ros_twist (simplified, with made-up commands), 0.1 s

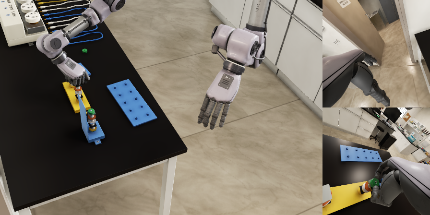R 414 -354 128, 0 -1 -100, -30 95 -1, 10, tips 14 28 108, 22 61 110, 5 44 66, -11 40 59, -27 38 54. L 494 296 420, 0 0 -100, -100 0 0, 96, tips 15 12 123, 26 -105 124, 5 -106 125, -16 -106 122, -40 -102 103. Base. Camera 1338 603 1285, -62 -36 -70, -55 84 5

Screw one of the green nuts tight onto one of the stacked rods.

right_twist: {linear: {x: 0.005, y: -0.004, z: 0.002}, angular: {x: 0.00, y: -0.02, z: -2.09}}
right_gripper: {position: 0.000}
right_thumb: {thumb_x: 0.000, thumb_y: 0.000, thumb_z: 0.000}
right_index: {index_x: 0.000, index_y: 0.000, index_z: 0.000}
right_middle: {middle_x: 0.000, middle_y: 0.000, middle_z: -0.009}
right_ring: {ring_x: 0.000, ring_y: 0.010, ring_z: -0.015}
right_little: {little_x: 0.000, little_y: 0.000, little_z: 0.000}
left_twist: {linear: {x: 0.000, y: 0.000, z: 0.000}, angular: {x: 0.00, y: 0.00, z: 0.00}}
left_gripper: {position: 0.096}
left_thumb: {thumb_x: 0.000, thumb_y: 0.000, thumb_z: 0.000}
left_index: {index_x: 0.000, index_y: 0.000, index_z: 0.000}
left_middle: {middle_x: 0.000, middle_y: 0.000, middle_z: 0.000}
left_ring: {ring_x: 0.000, ring_y: 0.000, ring_z: 0.000}
left_little: {little_x: 0.000, little_y: 0.000, little_z: 0.000}
cmd_vel: {linear: {x: 0.000, y: 0.000}, angular: {z: 0.00}}
